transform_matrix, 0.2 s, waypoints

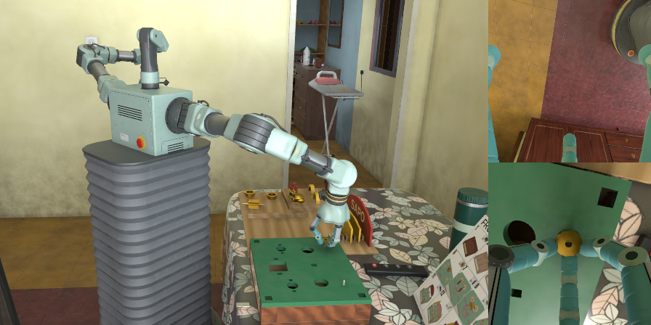R 165 -679 104, 8 15 -99, 48 -87 -9, 14, tips 0 -22 145, 16 10 145, -4 2 145. L 361 501 338, 0 0 -100, 0 -100 0, 142, tips 0 82 147, 71 -41 147, -71 -41 147. Base. Camera -886 -1298 737, 70 65 -30, 68 -73 1
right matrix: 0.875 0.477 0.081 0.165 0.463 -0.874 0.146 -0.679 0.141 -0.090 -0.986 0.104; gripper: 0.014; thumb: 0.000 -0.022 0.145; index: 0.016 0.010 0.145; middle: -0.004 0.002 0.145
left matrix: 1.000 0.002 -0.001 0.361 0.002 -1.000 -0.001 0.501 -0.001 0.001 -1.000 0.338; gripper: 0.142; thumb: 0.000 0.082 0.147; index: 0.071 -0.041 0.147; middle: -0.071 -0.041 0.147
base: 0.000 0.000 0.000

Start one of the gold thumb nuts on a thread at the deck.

right matrix: 0.875 0.477 0.079 0.165 0.464 -0.874 0.144 -0.679 0.138 -0.089 -0.986 0.101; gripper: 0.000; thumb: 0.001 0.000 0.133; index: -0.004 -0.013 0.128; middle: 0.001 -0.002 0.141
left matrix: 1.000 0.001 0.000 0.361 0.001 -1.000 -0.002 0.501 0.000 0.002 -1.000 0.338
